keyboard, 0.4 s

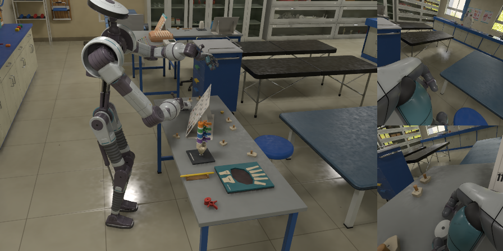R -19 1208 2594, -28 72 63, 91 0 41, 30, tips 24 23 135, 24 93 136, 9 55 93. L 236 814 2507, 65 71 -29, -40 0 -92, 31, tips 24 -23 135, 24 -94 137, 9 -54 93. Base. Camera 1210, 2 46 89, 100 -3 0

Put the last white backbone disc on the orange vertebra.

R> r2 x10 thumb 0 4 0 index 1 -6 0
